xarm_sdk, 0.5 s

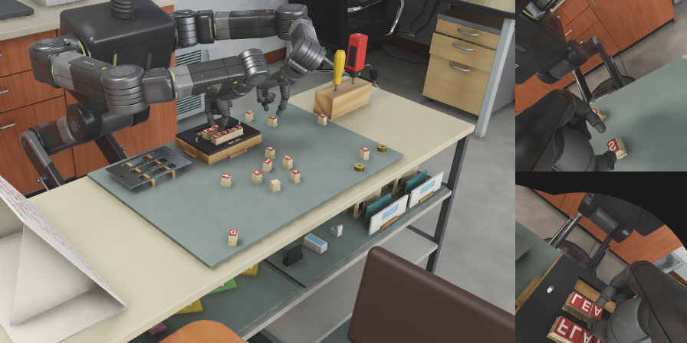R 443 42 70, -2 -1 -100, -100 0 2, 6, tips 15 32 124, 16 61 124, 7 45 62, -10 43 56, -22 42 51. L 457 242 63, -1 0 -100, 98 18 -1, 15, tips 15 -26 124, 15 -68 125, 6 -44 74, -10 -41 66, -21 -39 59. Base. Camera 1498 -897 793, -59 62 -52, 70 71 4
right.set_servo_cartesian([442.8, 42.4, 70.2, 178.7, -0.7, -90.0])
right.set_gripper_position(51)
right.move_thumb(15.1, 32.2, 124.1)
right.move_index(15.6, 60.8, 124.4)
right.move_middle(6.9, 45.1, 62.4)
right.move_ring(-9.9, 42.9, 55.6)
right.move_little(-21.7, 41.6, 50.6)
left.set_servo_cartesian([456.5, 241.5, 63.1, -179.7, 0.1, 100.6])
left.set_gripper_position(130)
left.move_thumb(14.7, -26.0, 124.1)
left.move_index(15.4, -67.6, 125.2)
left.move_middle(6.1, -43.8, 73.8)
left.move_ring(-10.3, -40.8, 65.6)
left.move_little(-21.5, -39.0, 59.2)
base.move(0.0, 0.0, 0.0)

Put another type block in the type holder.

right.set_servo_cartesian([443.4, 42.5, 69.6, 178.7, -0.7, -90.0])
right.set_gripper_position(0)
right.move_thumb(15.3, 33.2, 123.9)
right.move_index(15.4, 60.0, 123.8)
right.move_middle(6.9, 45.2, 62.4)
right.move_ring(-10.1, 42.3, 56.1)
right.move_little(-21.3, 41.7, 50.7)
left.set_servo_cartesian([458.7, 240.2, 48.5, -179.6, 0.1, 100.6])
left.set_gripper_position(79)
left.move_thumb(14.7, -29.5, 124.0)
left.move_index(14.8, -64.1, 125.2)
left.move_middle(6.0, -44.0, 73.7)
left.move_ring(-10.4, -40.6, 65.2)
left.move_little(-21.1, -39.1, 59.3)
